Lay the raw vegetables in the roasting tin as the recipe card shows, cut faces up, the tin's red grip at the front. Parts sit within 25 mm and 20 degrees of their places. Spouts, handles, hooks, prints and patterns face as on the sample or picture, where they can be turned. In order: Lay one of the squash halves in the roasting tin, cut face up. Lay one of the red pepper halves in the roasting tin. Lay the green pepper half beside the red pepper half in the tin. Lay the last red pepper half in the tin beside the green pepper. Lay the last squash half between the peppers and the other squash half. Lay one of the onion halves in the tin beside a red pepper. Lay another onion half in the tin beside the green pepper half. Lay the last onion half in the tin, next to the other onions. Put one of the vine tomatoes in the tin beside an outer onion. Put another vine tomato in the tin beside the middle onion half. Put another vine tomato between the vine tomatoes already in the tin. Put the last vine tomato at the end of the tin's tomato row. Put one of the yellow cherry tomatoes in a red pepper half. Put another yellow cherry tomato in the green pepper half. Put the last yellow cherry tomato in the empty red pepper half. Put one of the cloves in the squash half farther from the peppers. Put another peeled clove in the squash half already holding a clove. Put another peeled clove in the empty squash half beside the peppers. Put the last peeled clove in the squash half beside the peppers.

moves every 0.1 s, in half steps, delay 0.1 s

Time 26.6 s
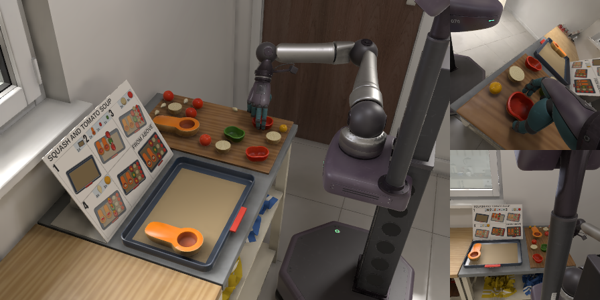C539 R534760615500600500478500403068t515506625i524588626m507588625r490541567l479539560e624711650

hold
hold
Rt500504500i500496500m500495500
hold
Rt500505500i500495500m500495500
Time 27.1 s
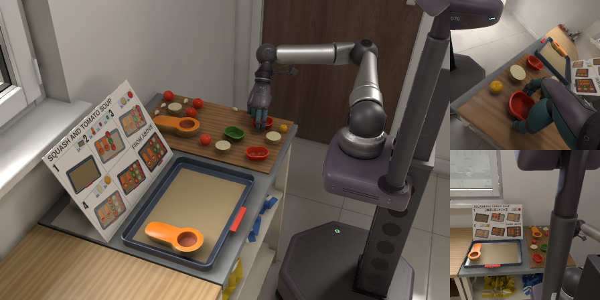C539 R534761615500600500478500403064t515507625i524586626m507586625r490541567l479539560e624711650

Rt500504500i500495500m500495500
Rt500504500i500495500m500495500
Rt500504500i500495500m500495500
Rt500499500i499500500m500495500
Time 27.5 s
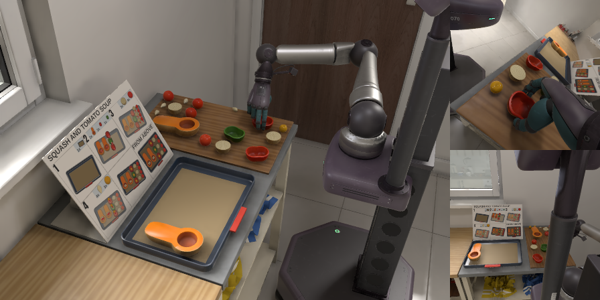C539 R534761615500600500478500403055t515511625i524582626m507581625r490541567l479539560e624711650

Rt500502500i500499500m500499500r500500499
Rt500506499i500498499m500498499r500500497l500500498
hold
R500496497t500507500i500497500r500500497l500500497
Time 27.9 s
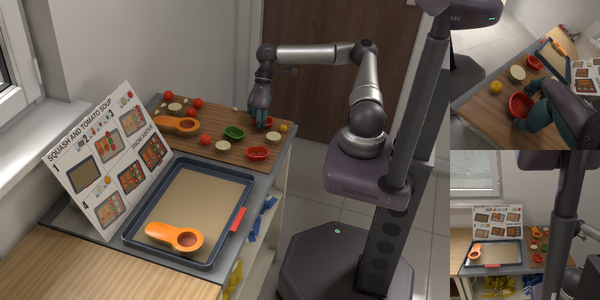C539 R534761615500600500478500403053t515512624i524580625m507579625r490541565l479540559e624711650

R500482497i499496500m499496500r500500497
R498462494r500500497l500500498
R484440477500502500500r500500497l500500498
R462426454
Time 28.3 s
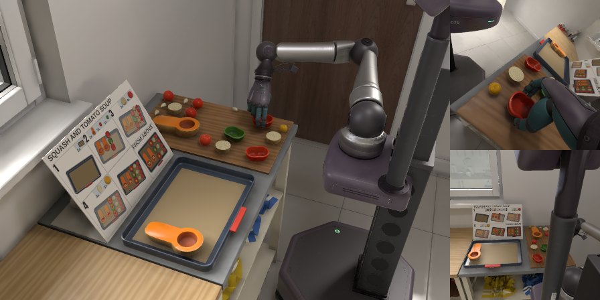C539 R533756615500600500477500403052t515512625i523579625m506578626r490540561l479540556e623708649

R436434423500504500500i500497500m500498499r500501498l500501498e428462500
R417454400500506500500
R407476385500506500500
R402490381498506501500
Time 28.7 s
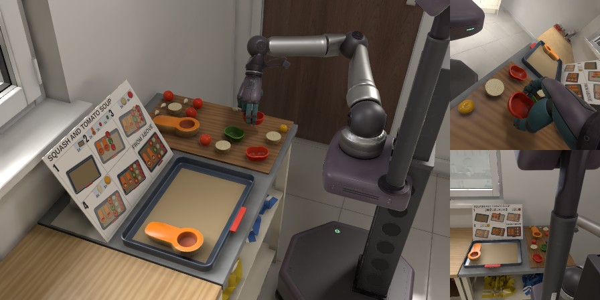C539 R522747602501600500475500403052t515512625i523579625m506578625r490541559l478541554e613703649

R402496381498506501500e377476480
R402498381500506503500e376482473
R403498380501506502500e373482463
R400500380501506502500e372482453
